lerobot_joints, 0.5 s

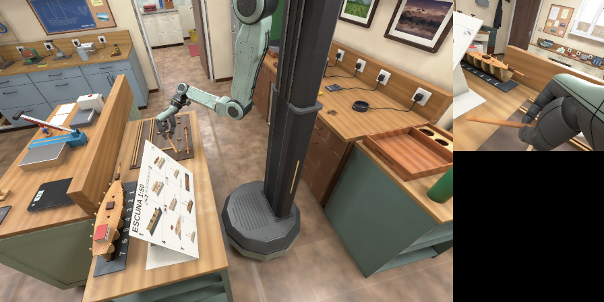R joints 50 5 92 52 -86 -52, 494 -193 121, 13 39 -91, 97 15 21, 0, tips 19 44 148, 22 66 150, 8 55 76, -14 52 68. Torso joints 782. Base. Camera 373 736 796, -15 -72 -68, -96 27 -7
{"j1.pos": 49.9, "j2.pos": 5.2, "j3.pos": 91.5, "j4.pos": 52.2, "j5.pos": -86.5, "j6.pos": -52.1, "grip.pos": 0, "thumb_x.pos": 18.7, "thumb_y.pos": 43.6, "thumb_z.pos": 147.9, "index_x.pos": 22.0, "index_y.pos": 66.3, "index_z.pos": 150.2, "middle_x.pos": 8.2, "middle_y.pos": 54.5, "middle_z.pos": 76.0, "ring_x.pos": -13.6, "ring_y.pos": 52.2, "ring_z.pos": 67.6, "t1.pos": 781.9, "forward.pos": 0.0, "left.pos": 0.0, "turn_left.pos": 0.0}

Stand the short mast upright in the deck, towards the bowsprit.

{"j1.pos": 35.6, "j2.pos": 4.0, "j3.pos": 98.9, "j4.pos": 58.9, "j5.pos": -79.5, "j6.pos": -70.3, "grip.pos": 0, "thumb_x.pos": 22.7, "thumb_y.pos": 58.6, "thumb_z.pos": 143.9, "index_x.pos": 24.6, "index_y.pos": 51.6, "index_z.pos": 145.2, "middle_x.pos": 8.2, "middle_y.pos": 54.1, "middle_z.pos": 76.1, "ring_x.pos": -13.6, "ring_y.pos": 52.3, "ring_z.pos": 67.6, "t1.pos": 781.9, "forward.pos": 0.0, "left.pos": 0.0, "turn_left.pos": 0.0}
